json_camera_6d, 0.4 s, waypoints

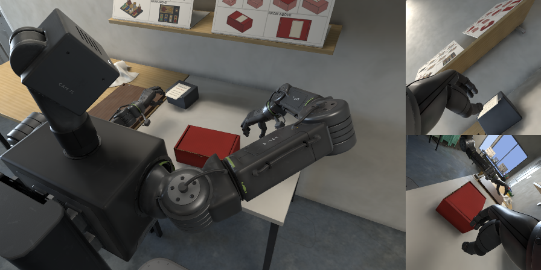R 182 -1 976, 10 69 72, -93 -20 32, 36, tips 12 15 104, 17 63 105, 3 63 105, -11 64 102, -23 66 91. L -181 -165 1208, 53 -8 85, -26 93 26, 20, tips 12 -23 104, 17 -56 105, 3 -56 105, -10 -56 102, -23 -58 92. Base. Camera 817, -8 -72 -69
{"right": {"position": [0.182, -0.001, 0.976], "rotation": [-0.362, 0.699, -0.617, -0.927, -0.198, 0.319], "gripper": 0.036, "thumb": [0.012, 0.015, 0.104], "index": [0.017, 0.063, 0.105], "middle": [0.003, 0.063, 0.105], "ring": [-0.011, 0.064, 0.102], "little": [-0.023, 0.066, 0.091]}, "left": {"position": [-0.181, -0.165, 1.208], "rotation": [0.807, 0.358, -0.469, -0.264, 0.930, 0.255], "gripper": 0.020, "thumb": [0.012, -0.023, 0.104], "index": [0.017, -0.056, 0.105], "middle": [0.003, -0.056, 0.105], "ring": [-0.010, -0.056, 0.102], "little": [-0.023, -0.058, 0.092]}, "base": [0.000, 0.000, 0.000]}

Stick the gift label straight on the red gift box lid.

{"right": {"position": [0.183, -0.001, 0.976], "rotation": [-0.362, 0.698, -0.618, -0.927, -0.197, 0.320], "gripper": 0.036, "thumb": [0.012, 0.015, 0.104], "index": [0.017, 0.063, 0.105], "middle": [0.003, 0.063, 0.105], "ring": [-0.010, 0.063, 0.103], "little": [-0.023, 0.066, 0.091]}, "left": {"position": [-0.181, -0.149, 1.260], "rotation": [0.808, 0.359, -0.467, -0.224, 0.921, 0.320], "gripper": 0.020, "thumb": [0.012, -0.023, 0.104], "index": [0.017, -0.056, 0.105], "middle": [0.003, -0.056, 0.105], "ring": [-0.010, -0.056, 0.102], "little": [-0.023, -0.058, 0.092]}, "base": [0.000, 0.000, 0.000]}
